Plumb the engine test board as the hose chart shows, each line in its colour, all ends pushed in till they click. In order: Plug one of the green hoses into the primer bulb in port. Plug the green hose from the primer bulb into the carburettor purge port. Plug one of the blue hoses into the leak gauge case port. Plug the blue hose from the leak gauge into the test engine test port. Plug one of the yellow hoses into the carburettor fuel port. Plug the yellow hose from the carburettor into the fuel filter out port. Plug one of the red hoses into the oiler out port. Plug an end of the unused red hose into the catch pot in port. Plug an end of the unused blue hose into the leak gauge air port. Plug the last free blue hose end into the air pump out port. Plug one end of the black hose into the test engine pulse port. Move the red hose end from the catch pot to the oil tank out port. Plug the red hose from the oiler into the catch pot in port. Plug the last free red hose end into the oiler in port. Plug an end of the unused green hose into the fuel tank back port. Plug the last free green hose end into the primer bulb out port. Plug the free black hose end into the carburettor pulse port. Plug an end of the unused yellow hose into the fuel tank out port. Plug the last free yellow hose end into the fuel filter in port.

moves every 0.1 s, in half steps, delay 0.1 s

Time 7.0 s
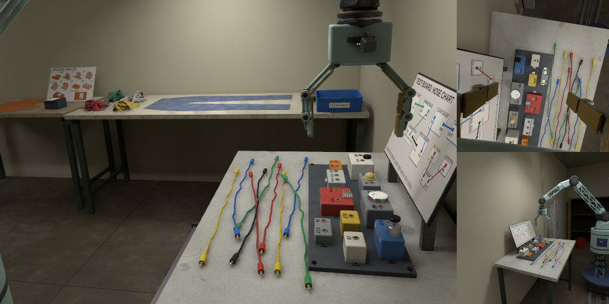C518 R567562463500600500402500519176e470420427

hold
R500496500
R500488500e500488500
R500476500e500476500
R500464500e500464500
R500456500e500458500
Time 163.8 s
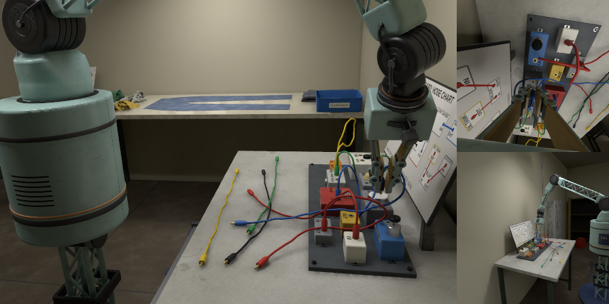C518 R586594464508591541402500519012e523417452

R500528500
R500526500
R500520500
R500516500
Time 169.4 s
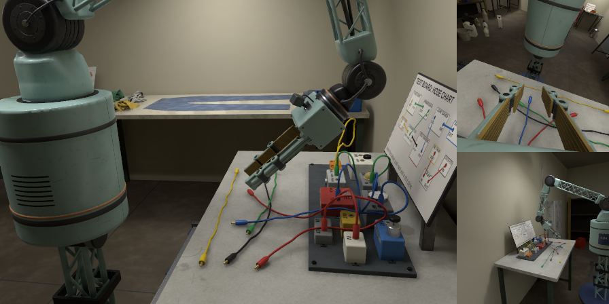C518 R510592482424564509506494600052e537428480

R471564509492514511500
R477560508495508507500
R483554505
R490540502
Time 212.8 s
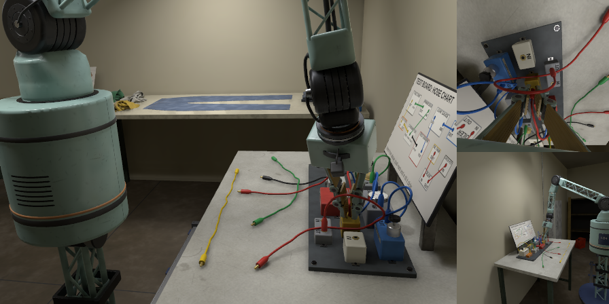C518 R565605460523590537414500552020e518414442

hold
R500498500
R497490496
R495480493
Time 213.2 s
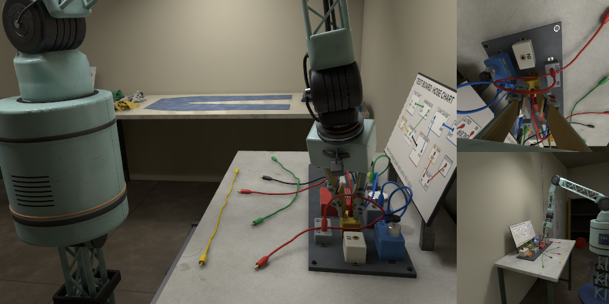C518 R565604460523590536414501552023e518414443

R492462485
R486444478
R481420471500500502500
R477404467
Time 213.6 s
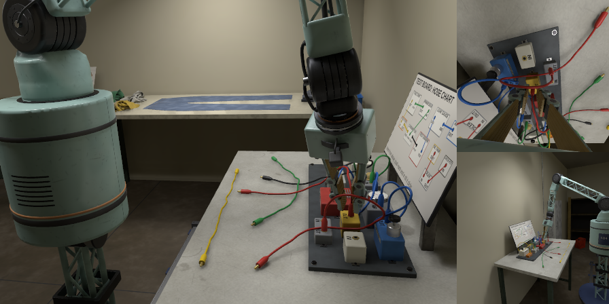C518 R563595456523590536415501552023e511404442

R477400471497500507500
R478406479494500513500
R482420489493502519500
R483438493490502524510
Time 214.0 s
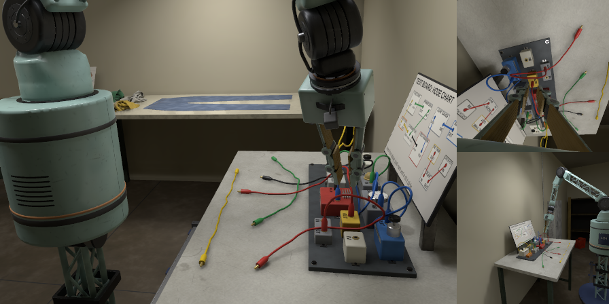C518 R559575451520592533415499553023e499388446

R474456492486502529500
R462468490483502531519
R447484486479502534500
R441496483477502534509
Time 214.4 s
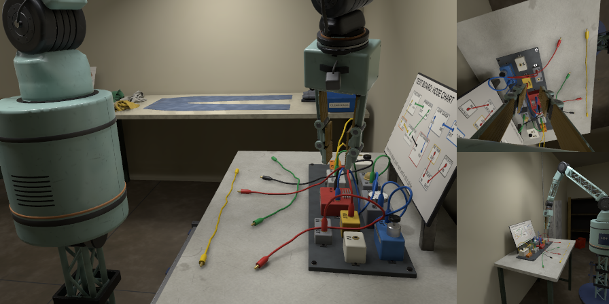C518 R552566449503597524418489556042e497381454

R441506483475502536500
R443512483471502537500
R445516483469502535500
R445518484467502534500
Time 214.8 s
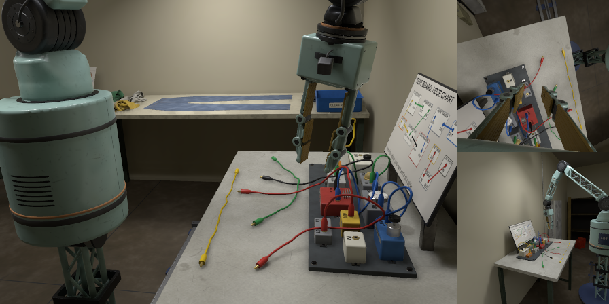C518 R540567445482598509423480560051e501383460

R445520486467502534500
R447524488465502532500
R449528488464500530500
R451534488462500528500
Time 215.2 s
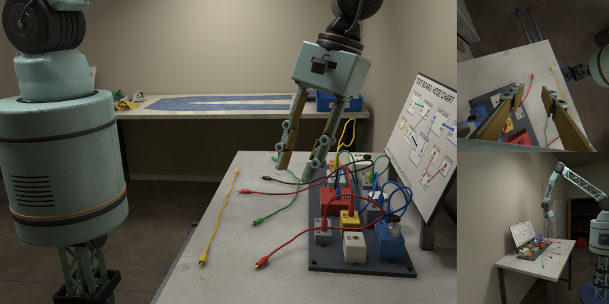C518 R529571442462592489429478567051e510390468

R458542489462500526500
R462550492459500525500
R467554495459498523500
R473560496459498521500
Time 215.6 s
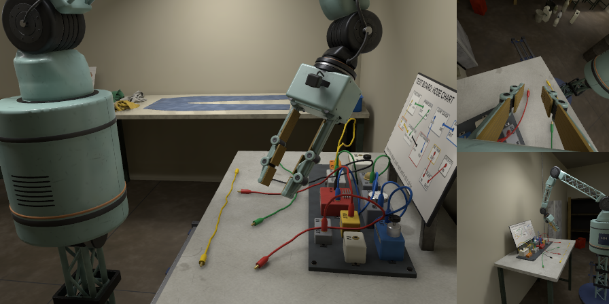C518 R520580440447579469433484572051e524406477

R479566497460498518500
R482572499460496516500
R486574500465496512500
R488576502473496506500
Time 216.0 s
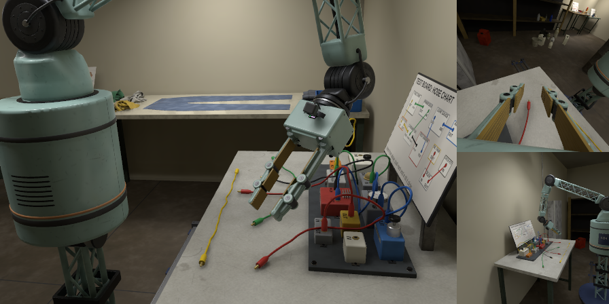C518 R516593440439561450434495575051e538430486

R488570498484496503500
R488562498
R493546497
R496530499
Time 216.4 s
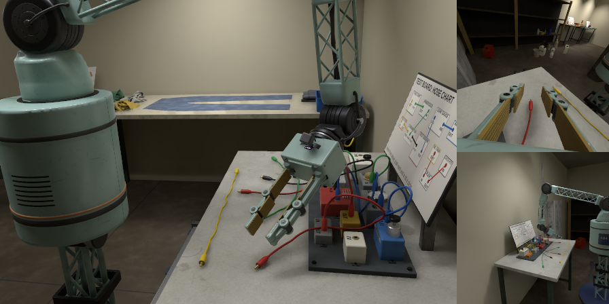C518 R514607439437554444433500574051e544446489

R498514500
R498506500
hold
hold
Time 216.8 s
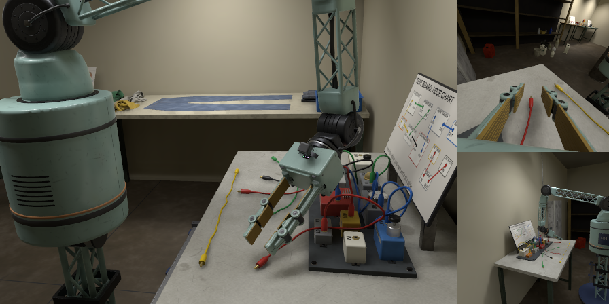C518 R513609439438555444433500574051e544447489

hold
R502506502500498500471
R502514502500496500500
R503528504500494502500
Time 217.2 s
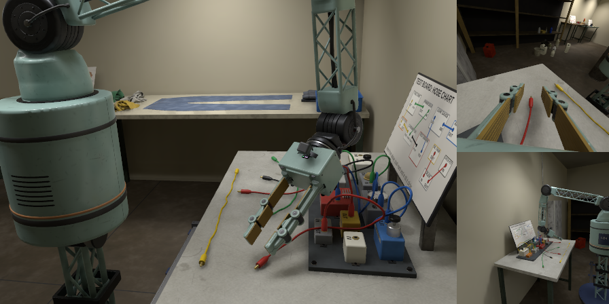C518 R513610439439555443432500573050e545448489

R503536504500492502500
R503536504500494500500
R500528502
R500520500
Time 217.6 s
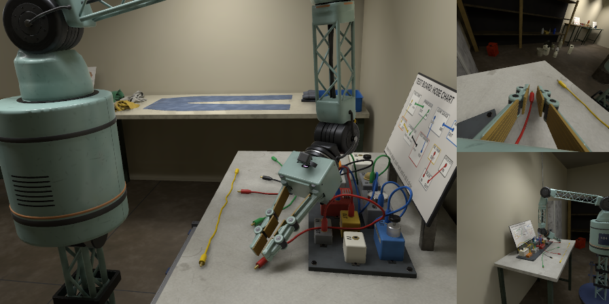C518 R514617440440554441429500571022e547455491

R500516500
hold
R500502500
R500500500500500500478
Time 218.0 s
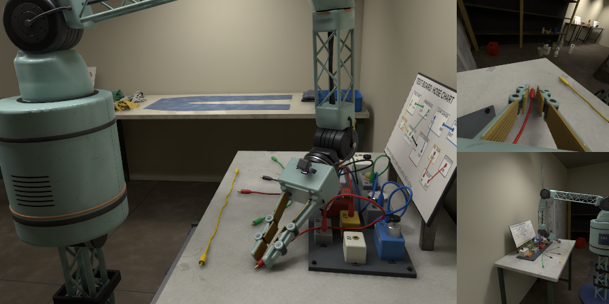C518 R514620440441554441429500571022e547457491

hold
hold
hold
hold
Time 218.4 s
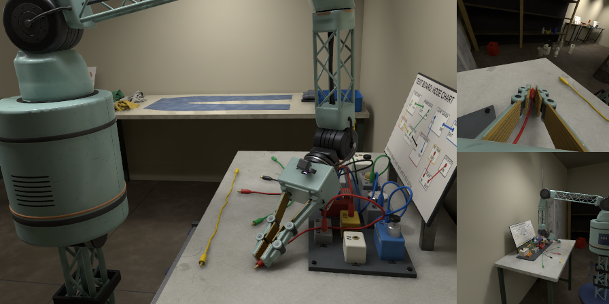C518 R514620440441554441429500571012e547457491

hold
R500490500
R500478500
R500460500502500498500
R500444498506500499500
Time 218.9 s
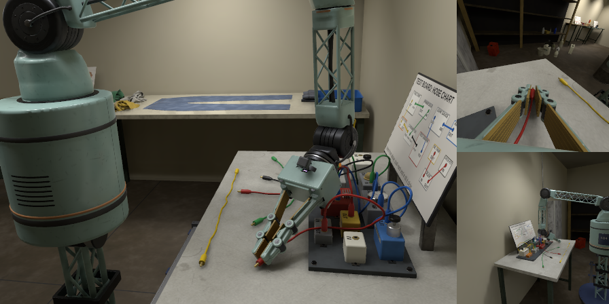C518 R514617440441555441429500570012e546452492

R500426498515502496500
R497416496525504494500
R499414494531506491500
R499416492533506491500
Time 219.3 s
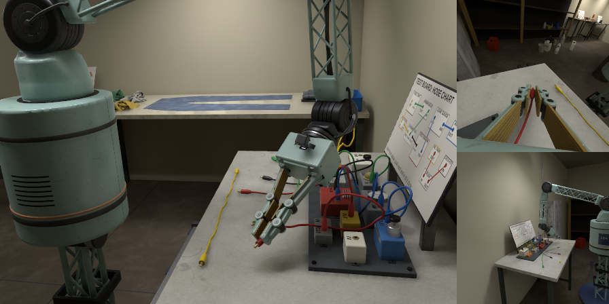C518 R514601440444564447428495570012e537428485

R503418491535504488500
R509416492536504486500
R523420492538504484500
R537428492538502482500
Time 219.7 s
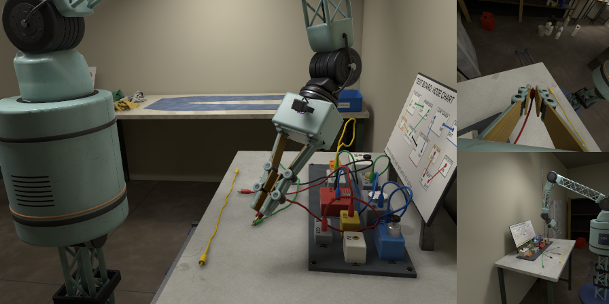C518 R515584438451580465428486568012e520401473

R549442492535502480500
R560454494535502478500
R568464495535500476500
R574474494534498474500
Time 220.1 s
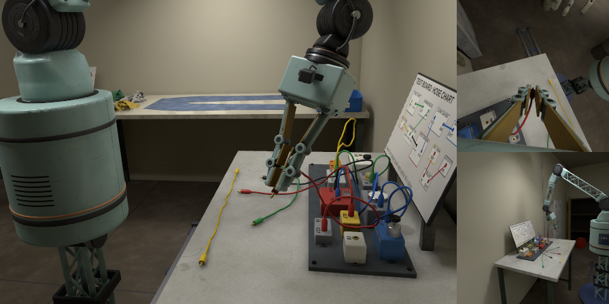C518 R525573437463592485426480564012e507388464

R576478496532498471500
R578482496531500469500
R578482496531500467500
R582484495531498467500
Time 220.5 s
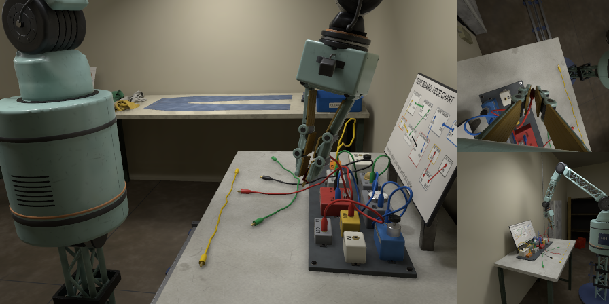C518 R540568436480598504422481559012e500384455

R582498495529498465500
R583516497527498465500
R568540497525498464500
R546558497521498466500
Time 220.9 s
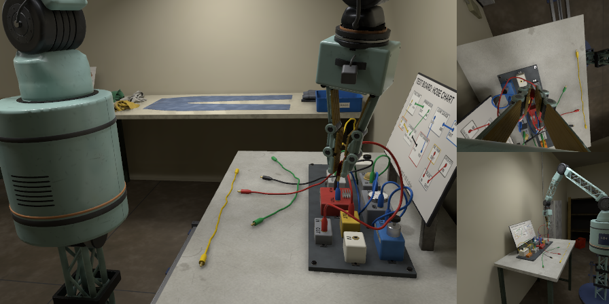C518 R556569436499598522417487554012e500389445

R523570494517500469500
R509572494516500471500
R501572496513500478500
R498574498508500485500
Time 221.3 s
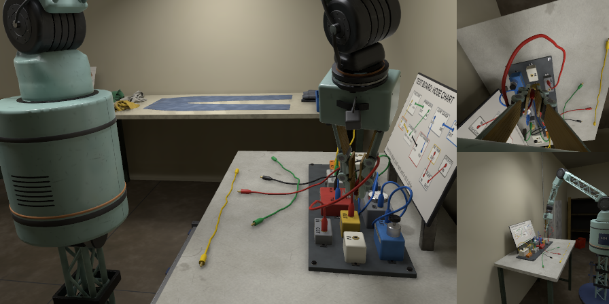C518 R561583435516593533414497552012e503400433

R500568498505502491500
R502558500
R500546500
R500538500498500498500
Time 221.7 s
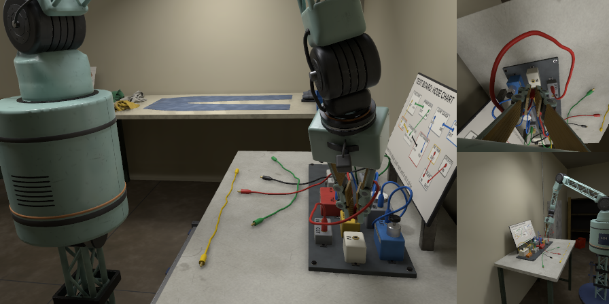C518 R561596435521591536415499552012e507410427

R500530500
R500524500
R500520500
R500518500
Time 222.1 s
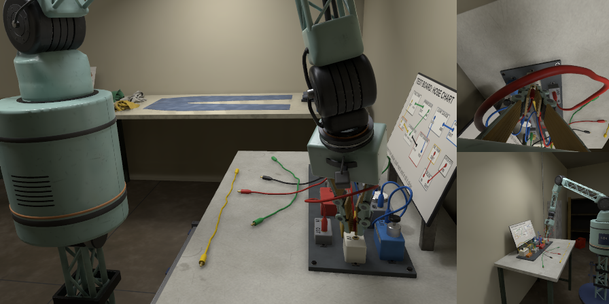C518 R561602435522591536415500552012e509414426

R500512500
hold
hold
hold
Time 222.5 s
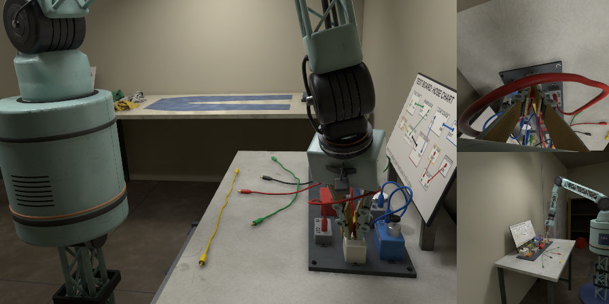C518 R561603435522591536415500552012e509415426

hold
hold
R500512500
R500520500
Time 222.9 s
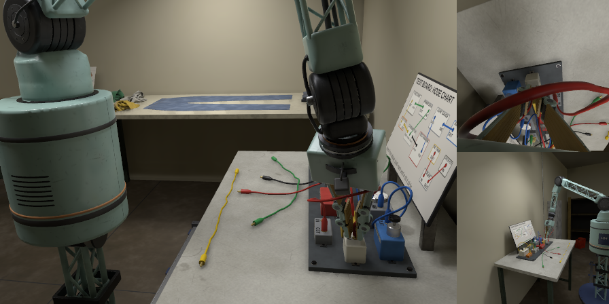C518 R561603435522591536415500552012e509415426

R500522500
hold
hold
hold
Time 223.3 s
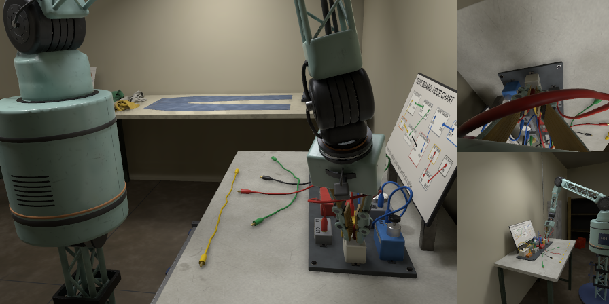C518 R561605435522590536415500552012e510417425

hold
hold
hold
hold
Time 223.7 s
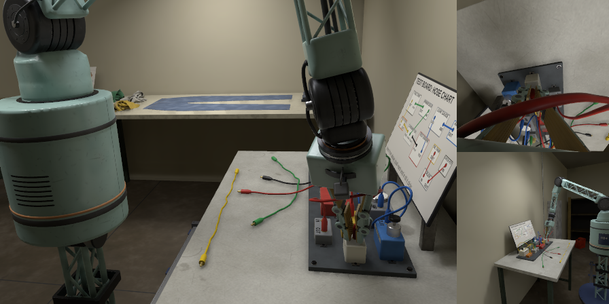C518 R561605435522590536415500552012e510417425

R500506502
R500502502498500502510
R500500500
hold
hold
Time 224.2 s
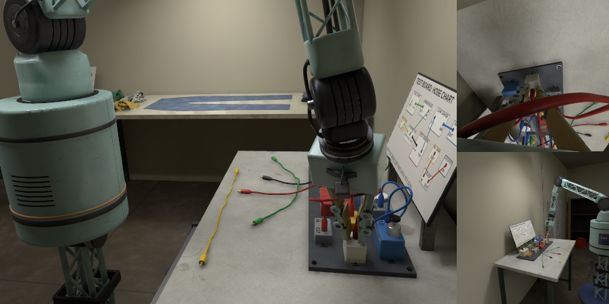C518 R561605435521591536415500552023e510417425

hold
R498492498
R495482493
R492464485
R489446480
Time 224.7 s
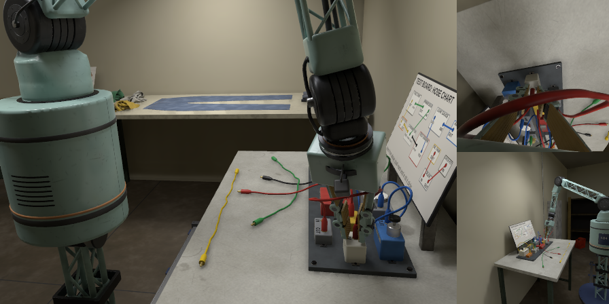C518 R560603434522591535415500552023e508413425

R484426474
R481410473
R482398479501502504500
R482394489499504508505
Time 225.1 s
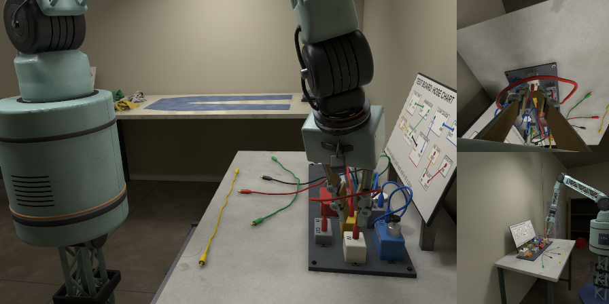C518 R557587429522591535415501553023e498399427

R483404509499508516500
R482420529500514524520
R477448558499518531500
R468474578497518533515
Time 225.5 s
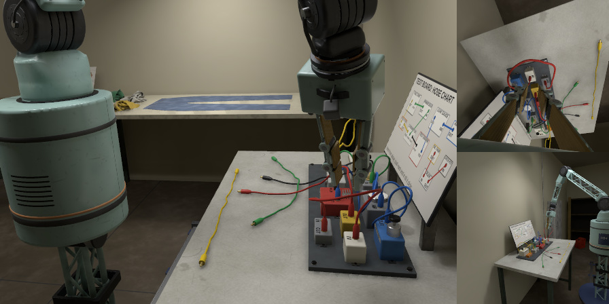C518 R553568432515593533420492560042e492385438

R464498591497520535500
R462512591497520535500
R464518589495520535500
R464518589494518537500
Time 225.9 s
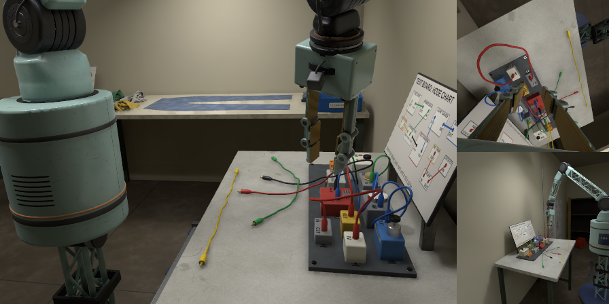C518 R545567449499596529433477571052e497383451

R466520589494518537500
R465522587494518535500
R465522585494518535500
R465520583491518534500
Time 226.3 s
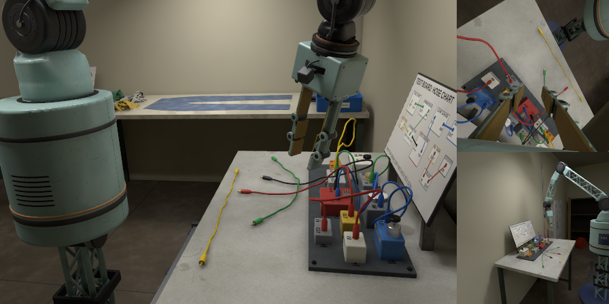C518 R538571467479594526451467581052e506387464

R466520580491518534500
R465520583491518534500
R467520582489518534500
R466520580489518534500
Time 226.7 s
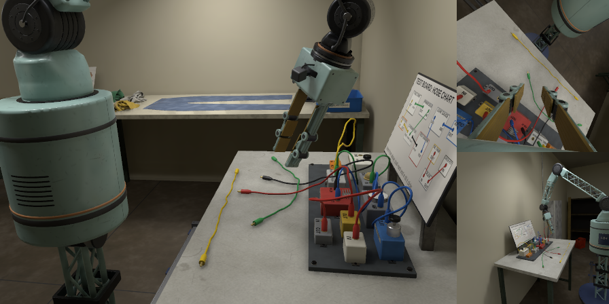C518 R531575484461589523471465589052e516394477

R466520580489518532500
R466520578489516532500
R466520580487516532500
R466522580487518532500
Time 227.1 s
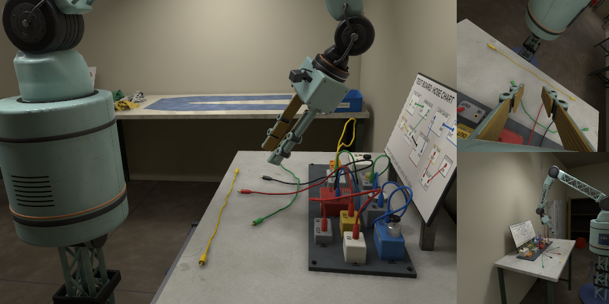C518 R524579500444581520489470595052e525404491

R466522580485518531500
R466524578485518531500
R466532578485518531500
R467544574485516531500
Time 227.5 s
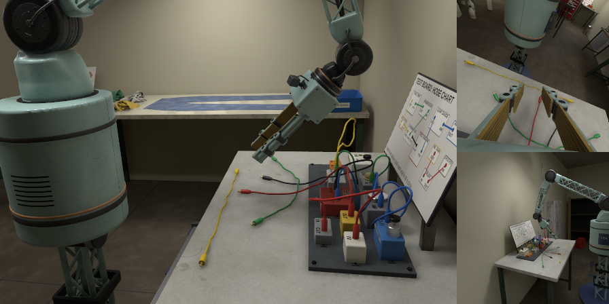C518 R517584517430569517507482598052e533418504

R472556565484516529500
R475564557484516525500
R480566542489512518500
R487564530494508511500
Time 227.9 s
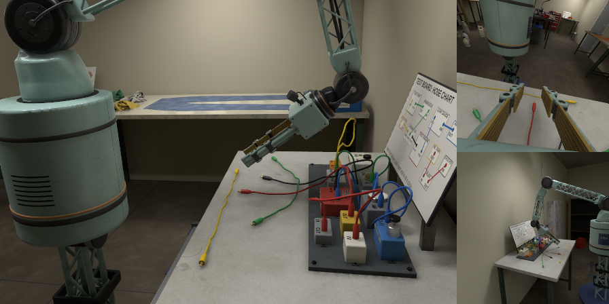C518 R512595530419557516518498598052e542438514

R491560520499506504500
R492552513
R495538509
R499526506
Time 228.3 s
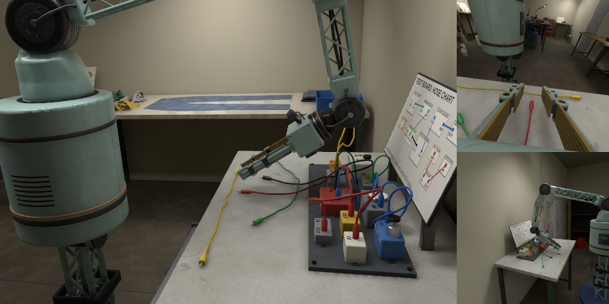C518 R509607534417553517521500598052e545450517

R500514502
hold
hold
hold
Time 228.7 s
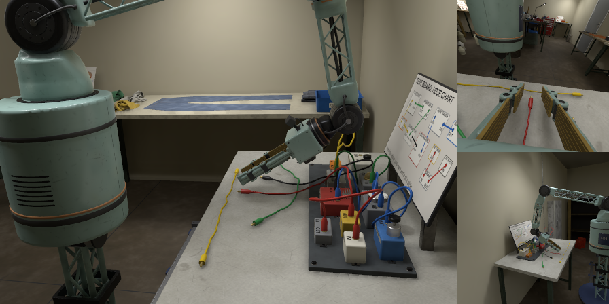C518 R509609535418554518521500598052e545451517

hold
R500508500500500500470
R502516500
R506530499500500502500
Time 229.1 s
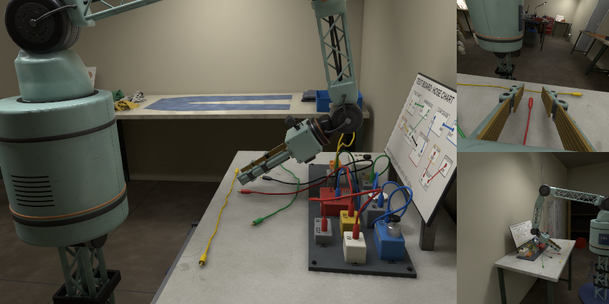C518 R509610535418554518521500598051e546452517

R508536499
R506536499500500502500
R502530500
R500524500
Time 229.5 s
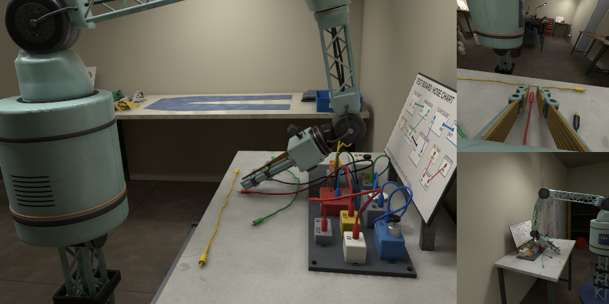C518 R511617534417552518521500598022e548460516

R500518500
hold
hold
R502500500500500498490
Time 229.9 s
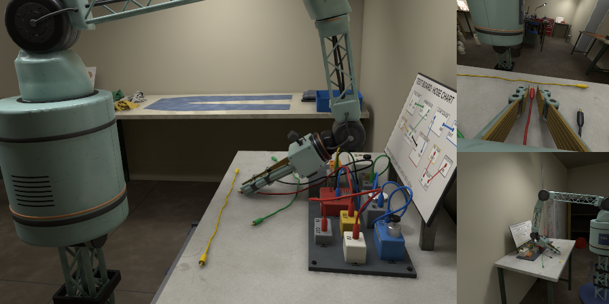C518 R511620534417552518521500598022e548462516

R500500500500500498478
hold
R500500500
hold
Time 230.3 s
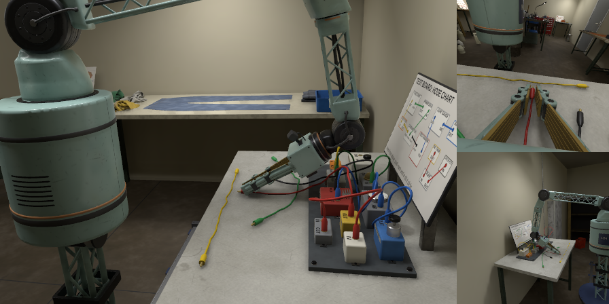C518 R511620534417553518521500598013e548461516

hold
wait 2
R500490500
R500478500
R500458498498502498500
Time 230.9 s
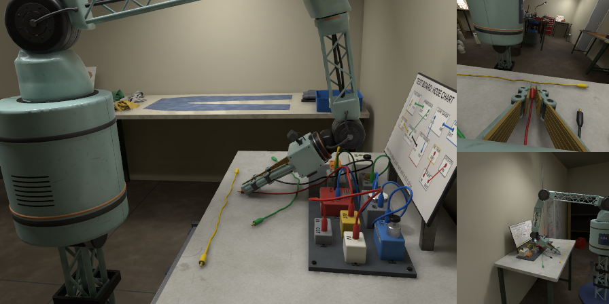C518 R511619534417553518521500598012e548459516

R499442496494504499500
R503426491485512494500
R506420485478518491500
R510420476476522488500
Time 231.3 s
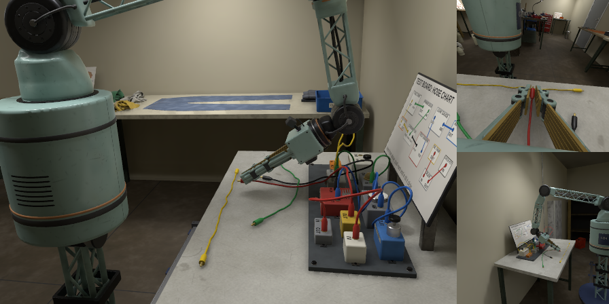C518 R511606533421558519527506596012e543441514

R513426470473522486500
R518436463471522486500
R519442456472522488500
R523448452472522488500
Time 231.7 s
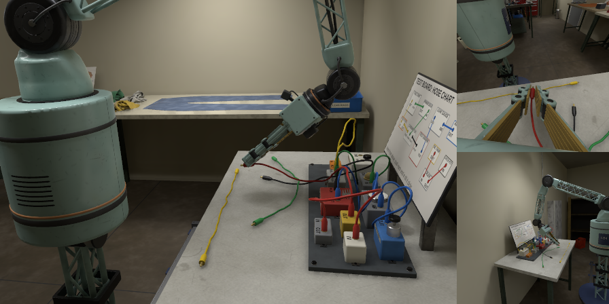C518 R514592526431570520545520587012e534419507

R524452450471522486500
R524456448470522487500
R526458445470522487500
R528458445470520487500
